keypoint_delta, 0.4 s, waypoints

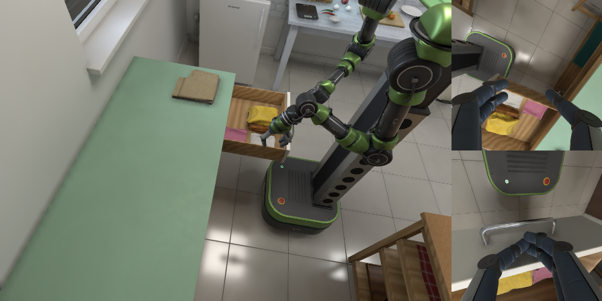R 484 1097 995, -29 93 -21, -4 -23 -97, 0, tips 0 -4 144, 12 4 146, -12 4 146. L 290 895 680, 0 100 0, -98 0 -20, 60, tips 0 39 146, 12 -38 147, -12 -38 147. Base. Camera 1190, 8 82 57, 100 -9 0

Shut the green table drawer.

R462499507506502496506502496t500501499i500499499m500499500 L500499500496501499505501501t500500500i500500500m500500500 B500500500
